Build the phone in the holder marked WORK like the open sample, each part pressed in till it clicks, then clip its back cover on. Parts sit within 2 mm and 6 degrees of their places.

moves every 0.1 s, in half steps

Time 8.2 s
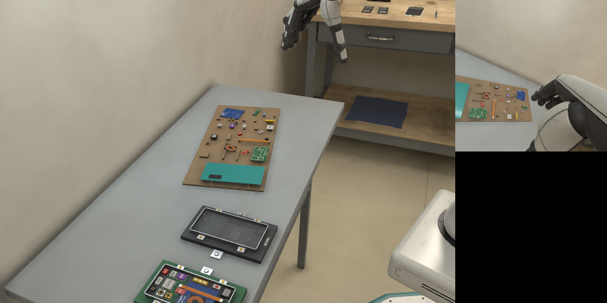C534 R551598503500600500426500567136t521485675i530648677m506649678r482650673l460647646e645546406

hold
Ri499500500m500497500
Ri497500500m500473498r500485502l500497502
Ri494500500m501437479r501441491l502469509
Ri493500499m502423446r502416458l509424494
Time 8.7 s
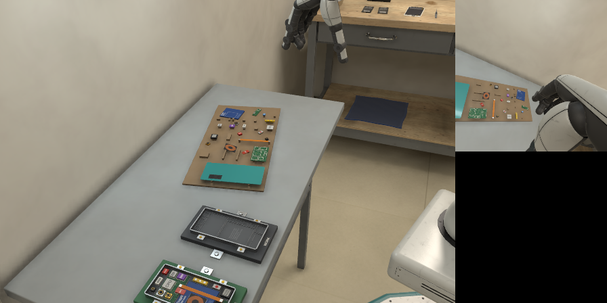C534 R551598504500600500426500567119t521485675i525648677m506602667r483610671l461628653e645546406

Rm503443439r503428424l511413455
Rm502476455r501466433l506444432
Rm501495482r501493463l502483451
R500500500m500498491r501500491l501500480
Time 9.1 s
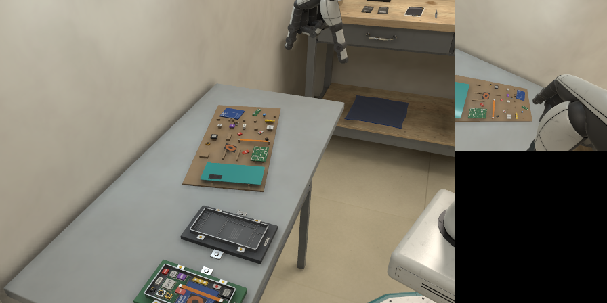C534 R551598504500600500426500567097t521484675i522643678m509562611r485557596l469554591e645546406

Ri499501500m500499494r501500497l501501493
R496502499500498500500t500506501i499496500
R486504494499494501500t500511501i500490500
R476510490497490503500t500513501i500488500
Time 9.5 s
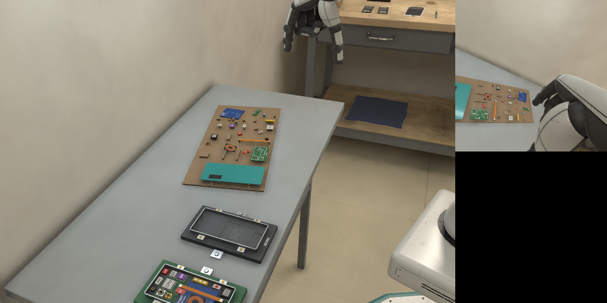C534 R550599503499600500425500566088t521490676i521638678m509561606r486557594l470555585e645546407

R467516487497484503500t500513500i500489500
R459524484494478503500t500513500i500488500
R455530483493474504500t500513500i500488500
R456534484493474504500t500513500i500489500
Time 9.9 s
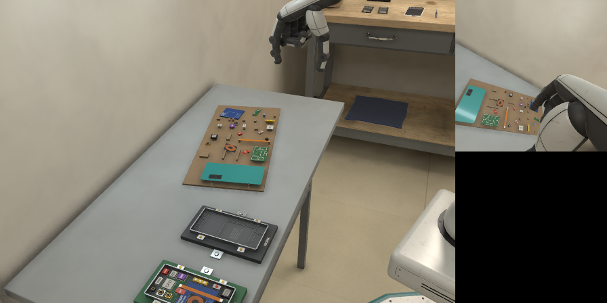C534 R540604499498600496414501551061t522509677i521621678m509561606r486557594l470555585e641545412

R459530484494478506500t500512500i500488496
R465524487496484504500t500510499i500488490
R476516490497490503500t500509494i501488482
R486508494497494503500t500510487i502491483
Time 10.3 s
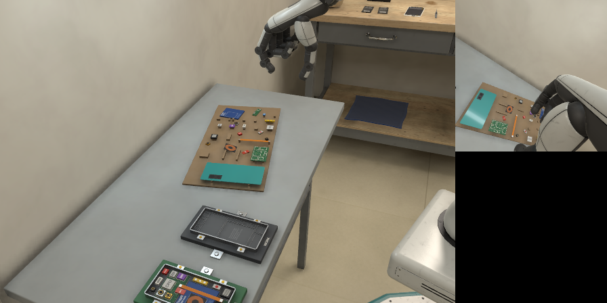C534 R533609497497600493409501541039t522522673i522604664m509561606r486557594l470555585e637544416

R494502497t501509484i501497491
Rt500503491i501498495
Rt501505490i500499498
Rt501507493i499504516m500500499r500500499l500501499
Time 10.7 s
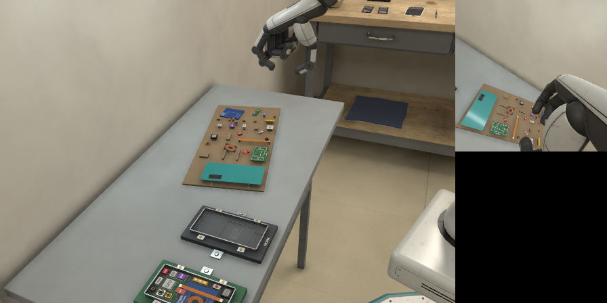C534 R532609496497600492409500541030t522529660i523601656m509561606r486557594l470555585e637544417

Rt502515491i499499519m500500496r500501497l501501497
Rt500500498i500499497m500501500r500501500l501500500
R504498499t499500504i501492491m500500499r500501500l501500499
Rt500507500i503484484m500500497r500500498l500500497
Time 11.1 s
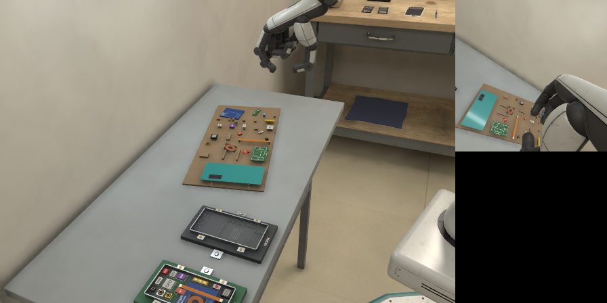C534 R532609496496600492409500541023t523536656i523598662m509562604r486558593l470556584e637544417

R503498500t500497500i499505498m500500501r500500501l500500501
Rt500496501i499506501m500500502l500500501
Rt501498500i500503498
Rt500497500i500500496r500500501l500500501
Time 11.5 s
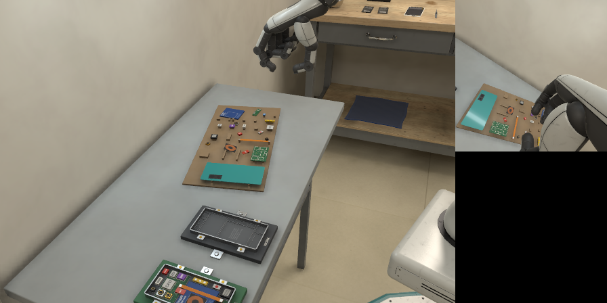C534 R532609496496600492409500541024t523535656i523600661m509562605r486557593l470556584e637544417

Ri500501496 B501499500
B508492500
Rt500498500i500502500 B518481500
B529471500
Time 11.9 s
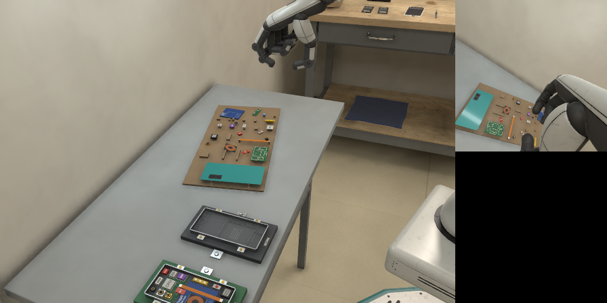C534 R532609503496600493409500541026t523533655i523601657m509562605r486557594l469555585e637544421

B534465500
B534465500
B528471500
B517482500
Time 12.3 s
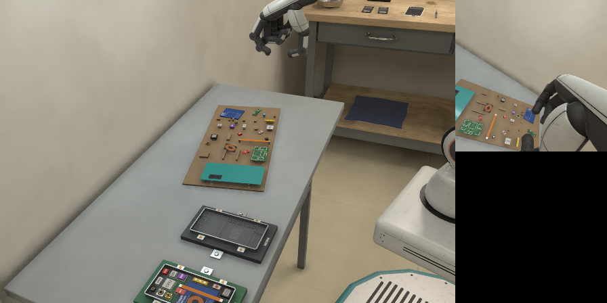C534 R531610523497600492409500541027t523533655i523601657m509562605r486557594l469555585e636544442

hold
hold
hold
hold
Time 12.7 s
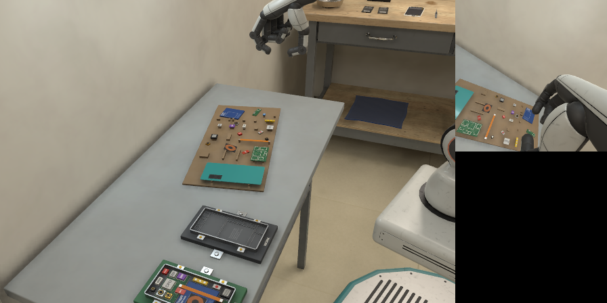C534 R531609523496600492409500541027t523533655i523601657m509562605r486557594l469555585e636544443

hold
hold
hold
hold
R501506499e500506500
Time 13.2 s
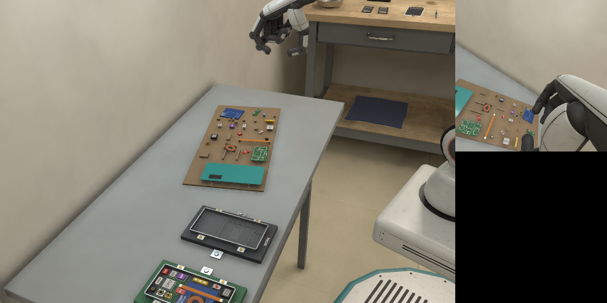C534 R531609523496600492409500541027t523533655i523601657m509562605r486557594l469555585e636544444

R501520499e500520500
R503536500e500534500
R501546501e500540500
R501548501e500542500
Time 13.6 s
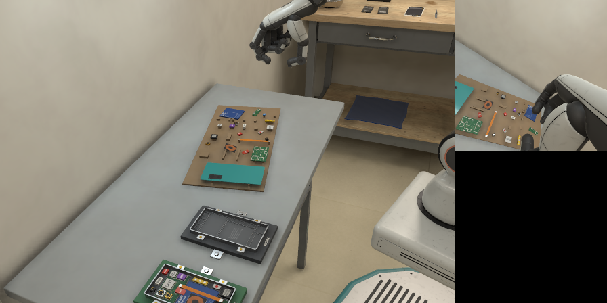C534 R531618523496600492409500541027t523533655i523601657m509562605r486557594l469555585e636551444

R501546499e500542500
R501540499e500542500
R501536499e500540500
R503536500e500540500
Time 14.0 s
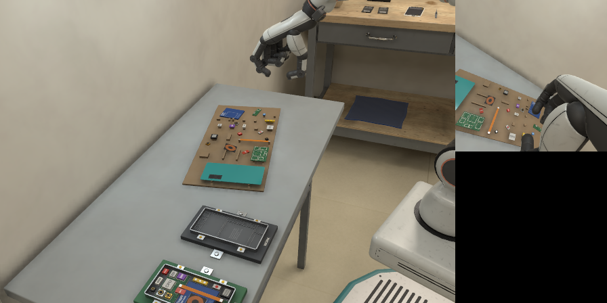C534 R531627523496600492409500541027t523533655i523601657m509562605r486557594l469555585e636559444

R503532500e500540500
R500518500e500534500
R500504500
hold
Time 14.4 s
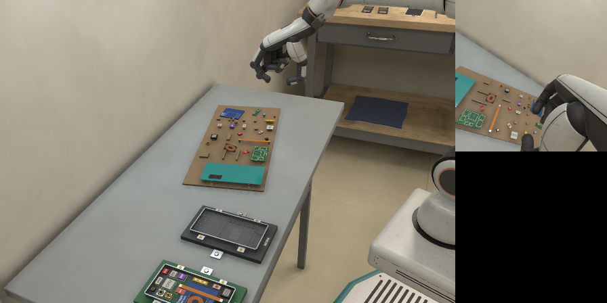C534 R531631523496600492409500541027t523533655i523601657m509562605r486557594l469555585e636566444

hold
hold
hold
R496506487499498501500
R489512475496496501500
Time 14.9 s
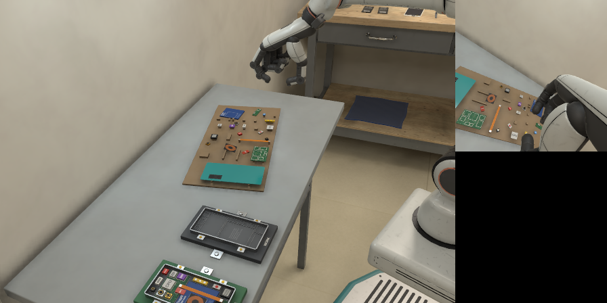C534 R531631522496600491408500540027t523533655i523601657m509562605r486557594l469555585e636566443

R479522456494494503500
R469532441492490503500
R462544428489486506500
R459558425484484507500
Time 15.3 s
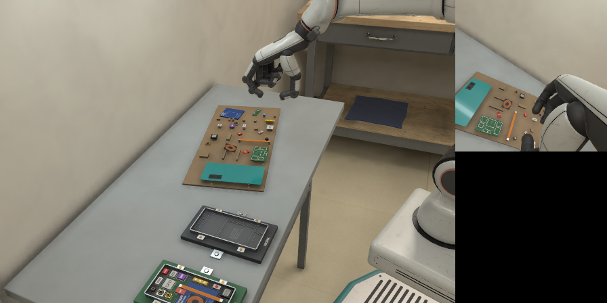C534 R524638510495599485406500533027t523533655i523601657m509562605r486557594l469555585e636566444

R465572431484486507500
R469582441486486506500
R477588455487488504500
R486592469490492504500
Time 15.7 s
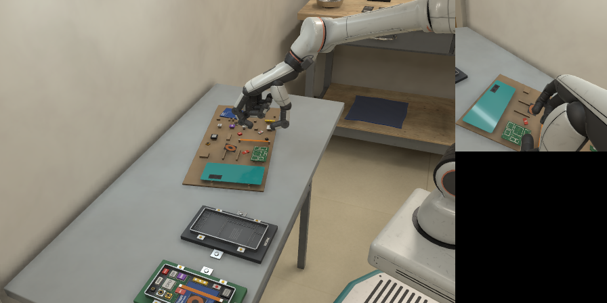C534 R517655496495597475403500523027t523533655i523601657m509562605r486557594l469555585e631566448

R493576482493496504500
R497558492494498503500
R500536497
R503520500
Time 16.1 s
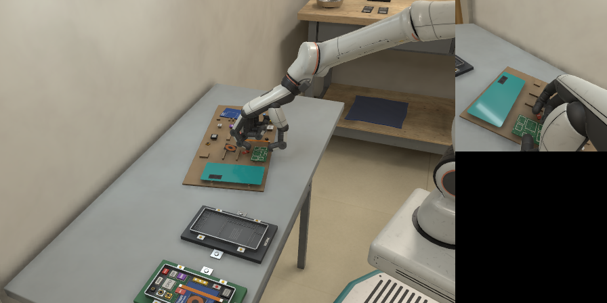C534 R515668494494596471402500521027t523533655i523601657m509562605r486557594l469555585e626566451

R503506500501500501500
R501500501
hold
hold
R500504500499500501500
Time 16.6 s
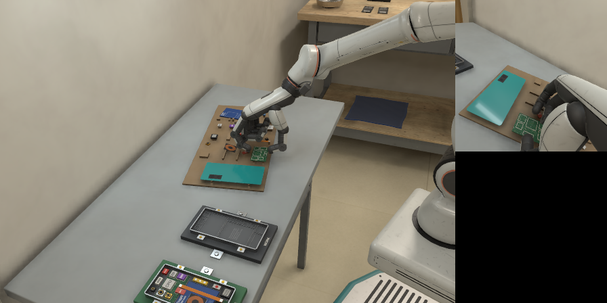C534 R515669494494596471402500521027t523533655i523601657m509562605r486557594l469555585e626566452

R501510501
R501510501
R501506501
hold
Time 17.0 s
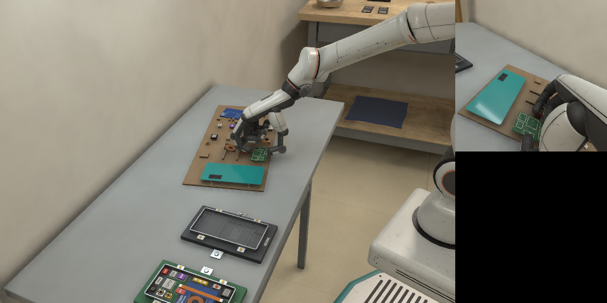C534 R515671494493595471402499521027t523533655i523601657m509562605r486557594l469555585e625567452

hold
hold
Rt501507500i501495500
R501500499
Ri501495500
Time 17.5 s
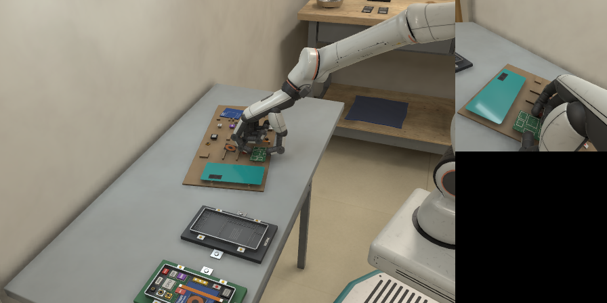C534 R515672494493595471402499521020t524538655i524597657m509562605r486557594l469555585e625567452

Ri500495500
Rt500499499i500497499m500500499r500500499l501500499
Rt500501498i500497498m500500496r500500496l501501496
Rm500500495
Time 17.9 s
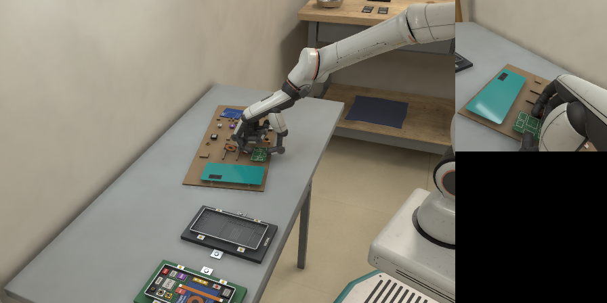C534 R515672494493595471402499521020t524537655i524596656m509562603r486557591l470556582e625567452

Rt500504499i500497499m500500495r500500496l501501496
R503494500m500500495r500500496l500501497
R503486500m500500496r500500496l500501497
R497476492m500500496r500501496l500501497
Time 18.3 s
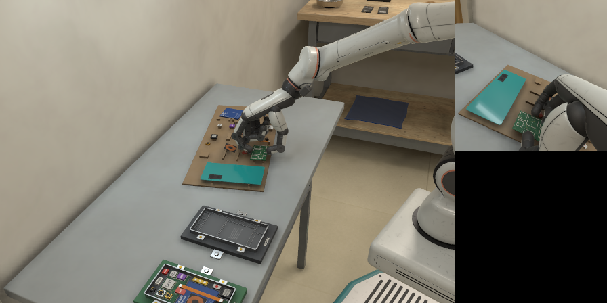C534 R515670494493595471402499521020t524537655i524596657m509562597r486557587l470557578e626567452

R490470476500504500500
R480466452500506500500i501496499m500501498r500502498l500500498
R472468429500506503500
R465472414501508504500
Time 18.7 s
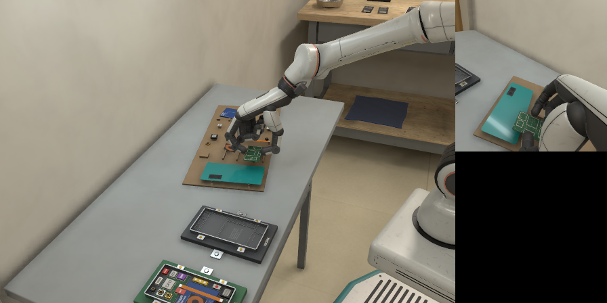C534 R510663482491595471403498525021t524537655i524596657m509563594r486559584l469557576e630566448

R463478407501508501500
R459484402500508503500
R458490401500508503500
R459494402500508503500
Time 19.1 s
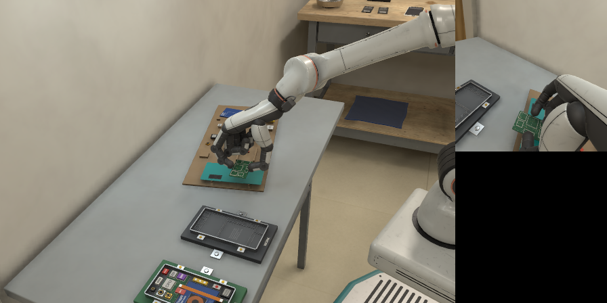C534 R502661463489596473405498530021t524537655i524596657m509563594r486559584l469557576e634566445

R459496402500508506500
R460500407499508504500
R462504408500508503500
R462510411500508503500
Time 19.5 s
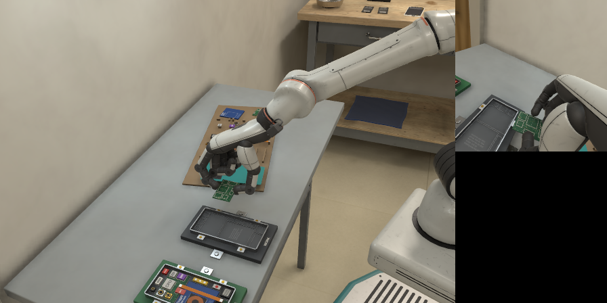C534 R492661443486596475407496536021t524537655i524596657m509563594r486559584l469557576e631566445

R465516414499508504500
R469518424499508504500
R479522442500508503500
R487522465
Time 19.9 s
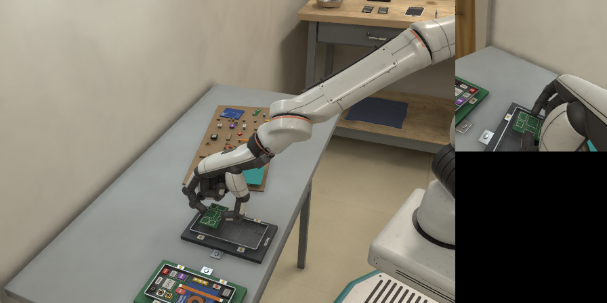C534 R485665426483596476409494541021t524537655i524596657m509563594r486559584l469557576e623567444

R494516486497502503500
R500510497
R503504503
hold
